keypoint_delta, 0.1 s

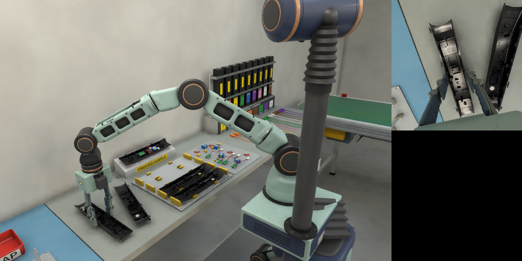R -343 620 801, 0 100 0, 65 0 76, 48. Base. Camera 1448, -1 37 93, 100 3 0

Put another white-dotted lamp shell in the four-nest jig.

R500500500506500507494500493 B500500500
